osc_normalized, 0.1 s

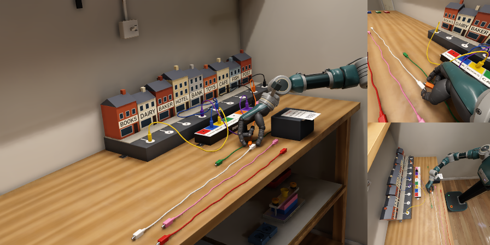R 541 15 14, -27 43 -86, 84 54 0, 17, tips 16 24 124, 15 69 125, 6 44 75, -10 40 67, -22 39 60. Base. Camera -160 1148 550, 62 -71 -32, -77 -64 -8

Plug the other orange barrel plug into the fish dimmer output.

[0.013, -0.009, 0.000, 0.000, 0.000, 0.000, 0.65, 0.000, 0.000, 0.000, 0.000, 0.000, 0.000, 0.000, 0.000, 0.000, 0.000, 0.000, 0.000, 0.000, 0.000, 0.000, 0.000, 0.000, 0.000]
